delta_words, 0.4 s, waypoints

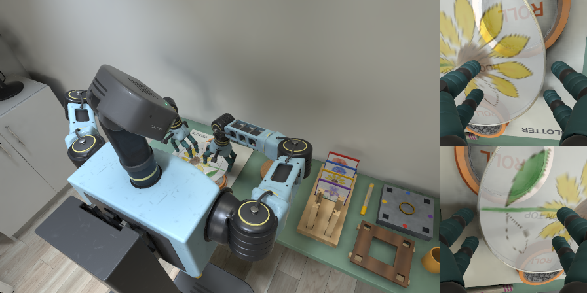R -94 870 722, -18 98 6, -93 -19 33, 88, tips 19 -50 132, 19 54 131, -19 54 131, -19 -51 132. L -235 871 804, 16 98 -12, -76 20 62, 74, tips 19 48 132, 19 -43 133, -19 -44 133, -19 44 133. Base. Camera 923, -7 73 68, 99 10 0

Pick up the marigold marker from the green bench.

R right 4 up 47 near 2 tipnear 2 tipright 6 open 4t500497499i500500500m500500500r500497499 L left 5 up 47 away 4 tipaway 4 tipleft 5 open 17t500506498i500489498m500490498r500510498 B500500500
